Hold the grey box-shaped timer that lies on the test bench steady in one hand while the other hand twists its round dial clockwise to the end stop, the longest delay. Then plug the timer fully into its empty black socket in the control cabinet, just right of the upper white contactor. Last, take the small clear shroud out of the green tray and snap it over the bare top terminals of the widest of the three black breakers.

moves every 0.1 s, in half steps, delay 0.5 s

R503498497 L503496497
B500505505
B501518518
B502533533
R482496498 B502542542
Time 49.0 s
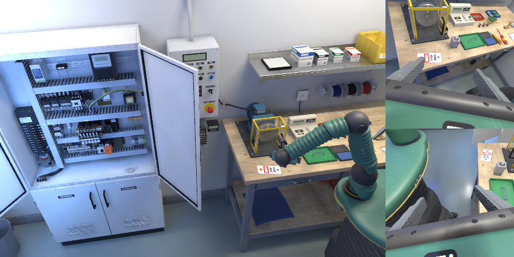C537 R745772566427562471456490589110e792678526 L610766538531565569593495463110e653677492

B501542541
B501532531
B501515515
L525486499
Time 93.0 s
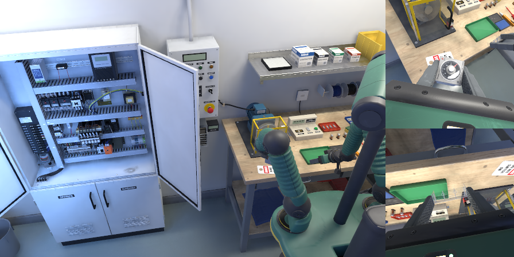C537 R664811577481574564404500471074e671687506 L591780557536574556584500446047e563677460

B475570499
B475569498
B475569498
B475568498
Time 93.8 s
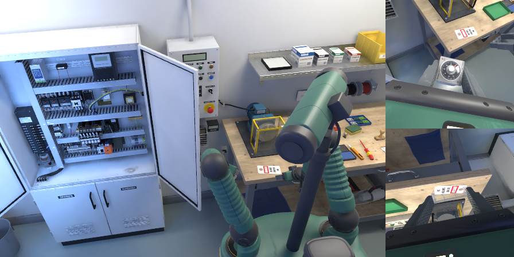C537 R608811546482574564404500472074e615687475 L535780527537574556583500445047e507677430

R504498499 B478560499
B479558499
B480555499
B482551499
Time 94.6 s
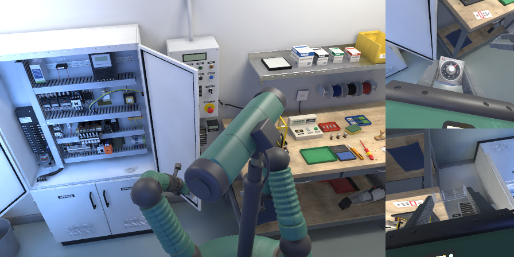C537 R558811518482574564404501473074e564687448 L484780500538574556583500444047e455677403

B488534499
B489530499
B491525499
B493520500
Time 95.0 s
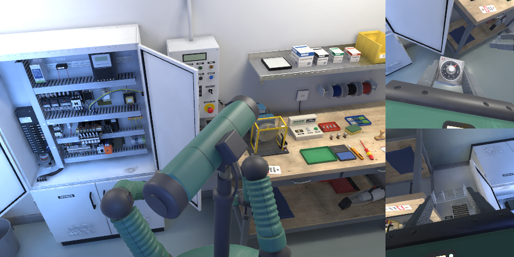C537 R538811508482574565404501473074e545687438 L463780489538574555583500444047e437677394

B494516500
B496511500
B498507500
hold
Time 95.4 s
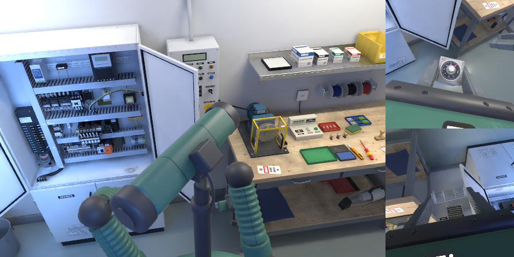C537 R527811502483574565404501473074e533687431 L453780484538574555583500444047e424677387

B501503500
B505507499
B508512499
B511517499
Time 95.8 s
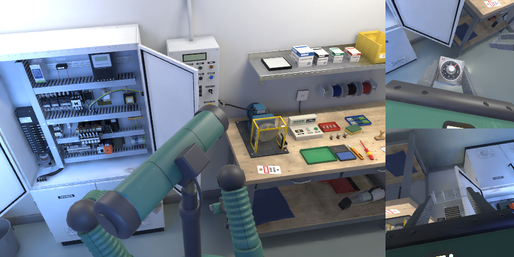C537 R522811499483574565404501473074e528687429 L448780481538574555583500444047e419677385

B514521499
B518526499
B520530499
B523534498
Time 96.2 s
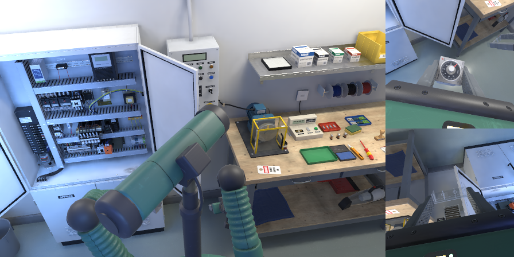C537 R521811501482574565404500473074e525687430 L447780483538574555582500443047e416677387

B526537498
B528541498
B530544498
B532548498
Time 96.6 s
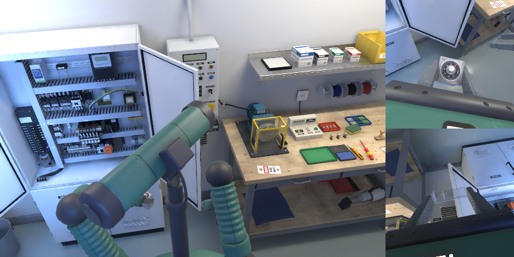C537 R509811507483574565404500474074e513687436 L434780489538574555582500443047e404677393

B534551498
B536553497
B538555497
B539557498
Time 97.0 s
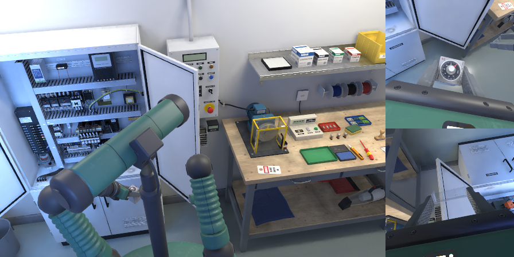C537 R490811517483574565403500474074e494687445 L416780499538574555582500443047e385677403

B539558498
B540559497
B541560497
B541561497
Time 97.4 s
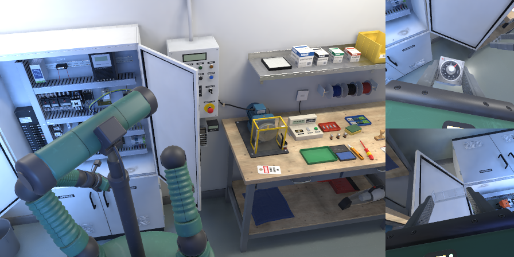C537 R463811531484574565403500475074e470687458 L389780514539574555581500442047e360677417

B541560497
B541560497
B540559498
B539558498
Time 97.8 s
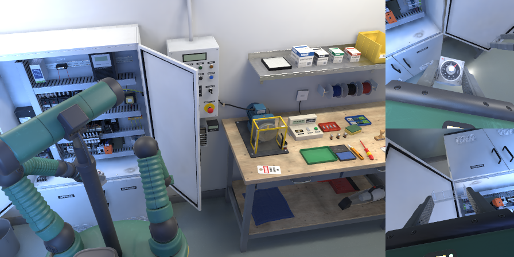C537 R440811544484574565403500476074e443687473 L365780528539574554581500441047e333677432

B538556497
B537555497
B535553498
B534550498
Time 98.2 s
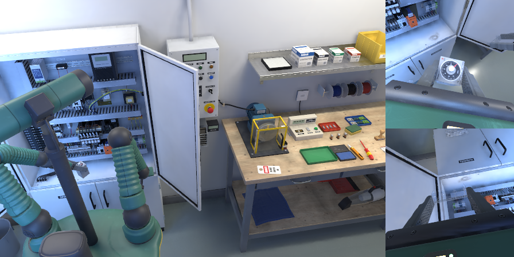C537 R412811559485574565403500477074e415687488 L337780543540574554581500441047e305677448

B532547498
B530544498
B527540498
B525536498
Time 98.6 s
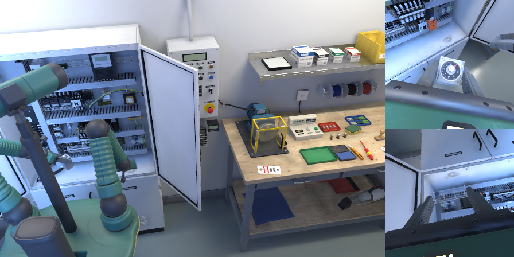C537 R387811573485574565403500478074e390687501 L312780558540574554580500440047e279677463

B522533498
B519529499
B517524499
B514520499
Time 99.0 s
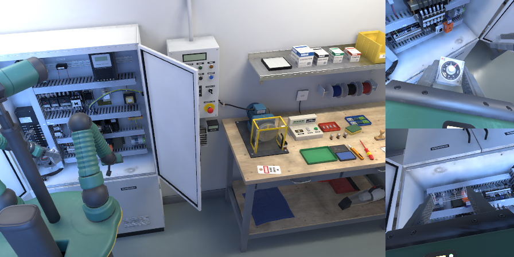C537 R367811584486574565402501478074e370687513 L292780570541574553580500440047e259677475

B510516499
B507511499
B504506500
hold
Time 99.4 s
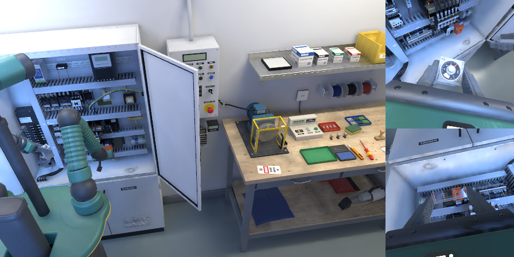C537 R354811592486574565402501479074e356687521 L279780578541574553579500439047e245677483

hold
L512490502505500507490
L517484510511502511500
L529476523519502520500
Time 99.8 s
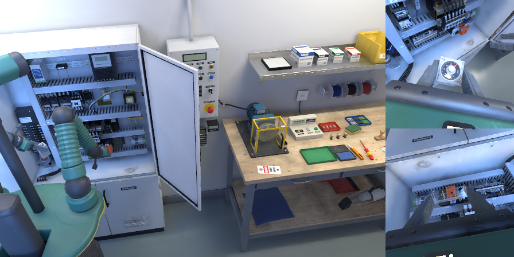C537 R349811595486574565402501479074e351687524 L274780581541574553579500439047e240677486

L539468532527504526500
L547462537532506532500
L550456540536506535500
L556454543536504537500
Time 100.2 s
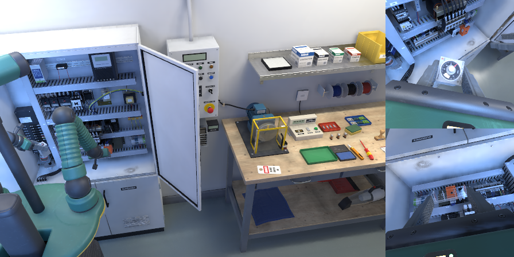C537 R350811595486574565402500479074e351687524 L276779582538574555579505439047e241677486

L556452544537504539500
L558450544537506539500
L557450542538506537500
L557450540538506537500
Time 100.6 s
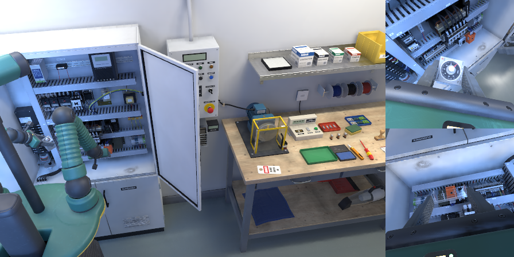C537 R349811595486574565402500479074e351687523 L285772590524568569572535440047e240677488

L557450540536506537500
L557452540536504537500
L557450540536504537500
L559450539537506539500
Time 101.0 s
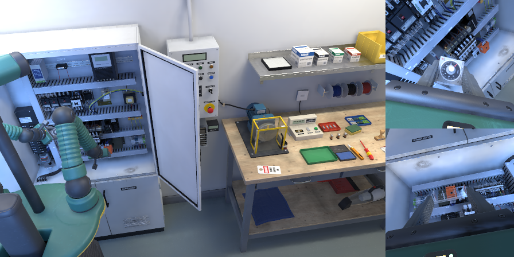C537 R350811595486574565402500479074e351687523 L298762600509550586553571454047e248678497

L558450537536506537500
L556454534536506535500
L550458530532504532500
L537468522523504525500
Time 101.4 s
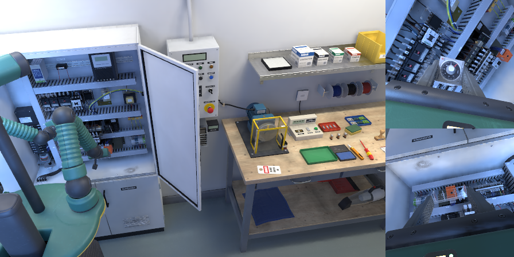C537 R350811595486574565402500479074e351687523 L308754608502530595533590471047e256683511

L522478513515502516500
L510486503
L502492499503502501500
hold
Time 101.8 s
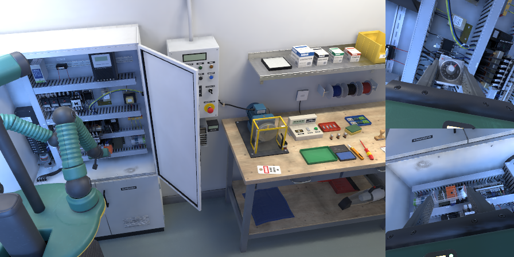C537 R350811595486574565402500479074e351687523 L320745616501507600507600493047e265690522

hold
hold
hold
L499496496
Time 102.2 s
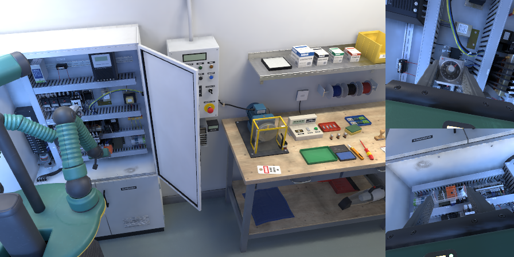C537 R350811595486574565402500479074e351687523 L323742619502500600500600500047e268691524

L496496495
hold
L497496497
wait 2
L500494500503506501500
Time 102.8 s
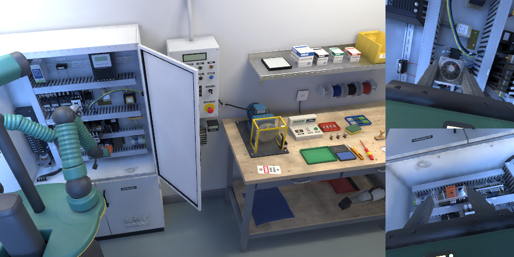C537 R350811595486574565402500479074e351687523 L323742619502500600500600500047e267691524

L503492503503514501500
L507490506500526500500
L509488507500534500500
L509488507500538500500
L509488507500538500500
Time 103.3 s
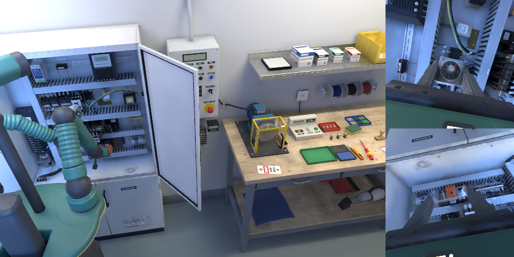C537 R350811595486574565402500479074e351687523 L323742619503500600500600500047e267691524

L509488512500538500500
L507488519500534500500
L502490538500522500500
L501492558502512499500
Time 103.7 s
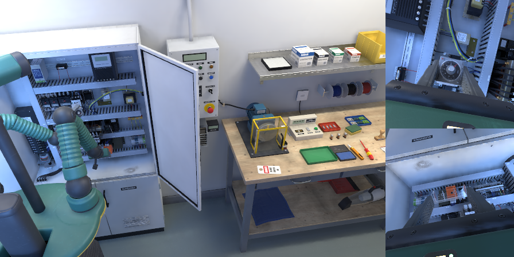C537 R350811595486574565402500479074e351687523 L325740621525500597500600501047e259689521

L500494571
L501496573
L501496568
L500498560
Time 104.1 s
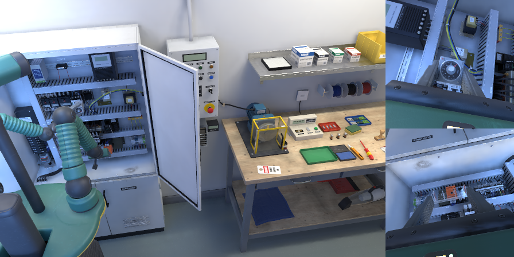C537 R350811595486574565402500479074e351687523 L326739624545500590499600500047e250691521

L498500550
L498502544
L498508533
L497514525
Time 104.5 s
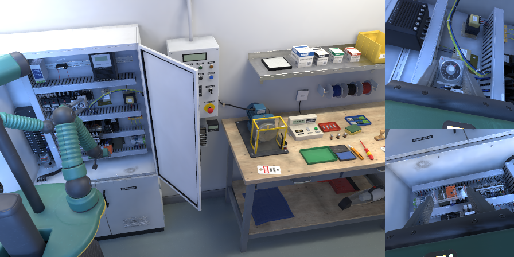C537 R350811595486574565402500479074e351687523 L326739639548500588500600501047e249700529

L499522513
L500526506
L502526499
L501524497
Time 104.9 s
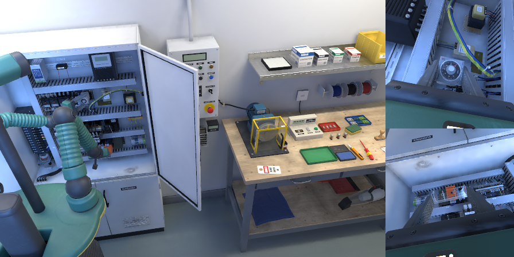C537 R350811595486574565402500479074e351687523 L326740650547499588500600501047e250706535

L501518497
L501512497
hold
hold
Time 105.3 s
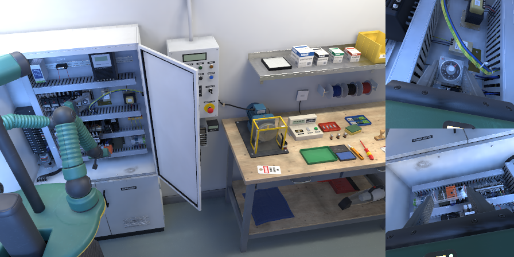C537 R350811595486574565402500479074e351687523 L326745653547499588500600501047e250711538

hold
hold
hold
hold
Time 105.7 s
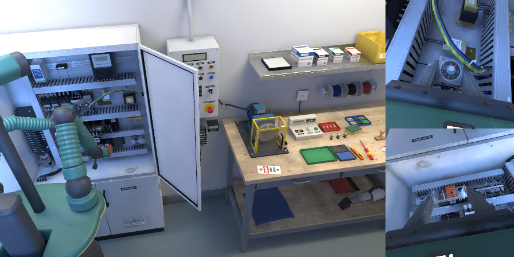C537 R350811595486574565402500479074e351687523 L326749654547499588500600501047e250713539

hold
L502496499
L503496501
L500496506498500501500
L498496512
L497496514
L496498517
L495496515
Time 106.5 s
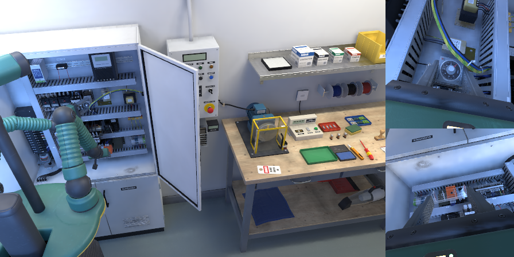C537 R350811595486574565402500479074e351687523 L326749654547499588500600501047e251713539

L496496512
L494498513500500500500
L495496515
L495496519
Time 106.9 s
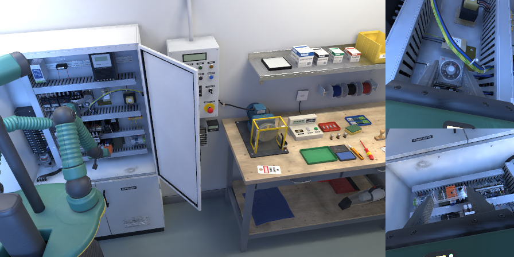C537 R350811595486574565402500479074e351687523 L326749658547500588500600500047e251715540

L494496524
L493498526
L492496529
L493496531
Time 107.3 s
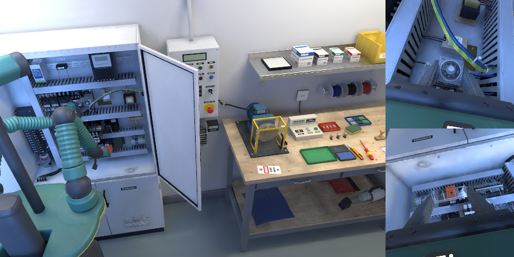C537 R350810594486574566402500479074e351687523 L326749659548501588499600500047e251718541

hold
hold
L495496519
L496496510
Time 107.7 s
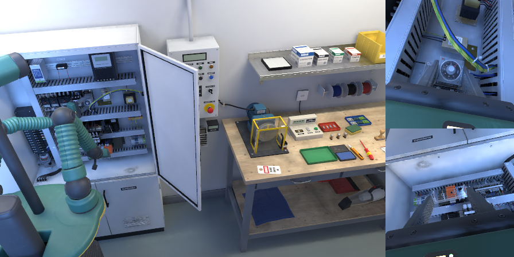C537 R350810593486574566402500479074e351687523 L326749659548501588499600500047e252719542

L497498503
L499498496
L500498494
L499496492
hold
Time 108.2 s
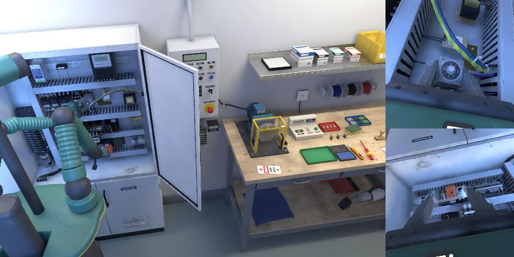C537 R350810594486574566402500479074e351687524 L326749659548500588499600500047e251718541

hold
hold
L500494494
hold
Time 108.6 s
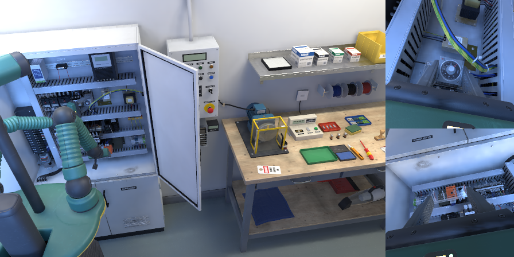C537 R350811595486574565402500479074e351687524 L326749659548500588499600500047e251716541

hold
hold
L500494496
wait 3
L500496496500500500510
L500496496500500500509
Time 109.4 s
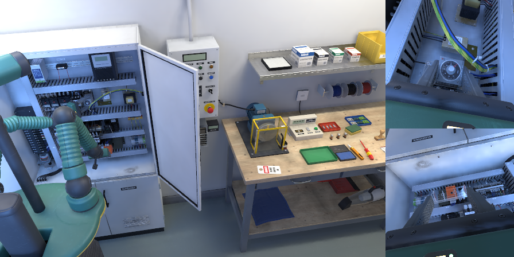C537 R350811595486574565402500479074e351687523 L326749659548500588499600500047e251716541

hold
hold
L499498496500500500503
L495498487
R497494499 L492498473
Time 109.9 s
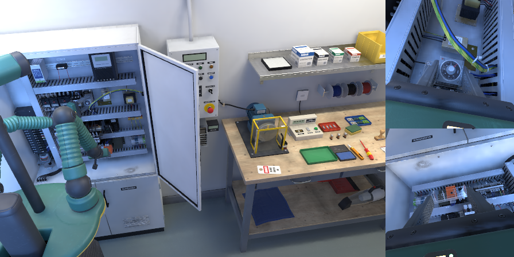C537 R350811595486574565402500479074e351687523 L326749659548501588499600500056e251716541

R489484504504498500500 L486498458502498499500
R475470512512494502500 L480496443
R458450525519488505500 L472496429500500500500
R443432535526484507500 L466500419498500501510
